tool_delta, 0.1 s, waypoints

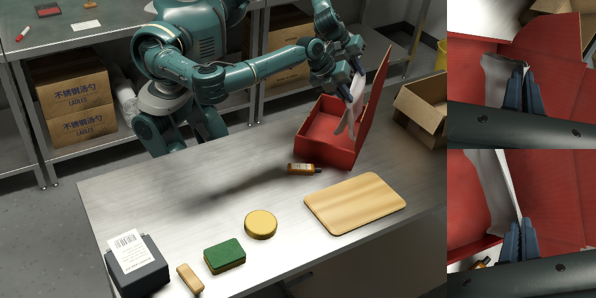R 364 775 1124, 63 78 -1, 72 -58 -38, 3. L 433 776 1273, 61 79 -7, 70 -57 -44, 4. Base. Camera 994, 0 65 76, 100 0 0

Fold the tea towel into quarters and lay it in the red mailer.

R489506530491500496502 L493511524491501498502 B500500500
